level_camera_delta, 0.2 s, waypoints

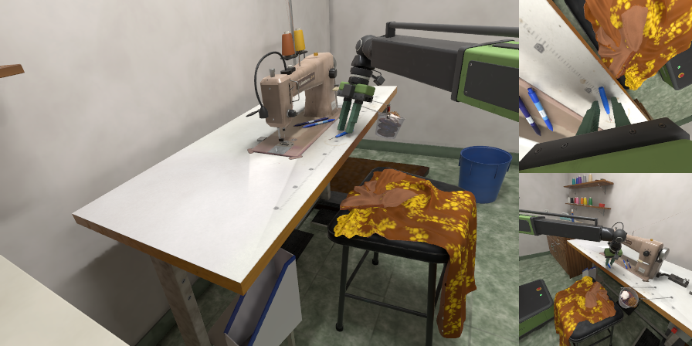R 235 393 987, -33 92 -21, 54 0 -84, 26. Camera 1175, -6 47 88, 99 14 0

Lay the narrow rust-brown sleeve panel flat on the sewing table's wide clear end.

R500481500500500500500
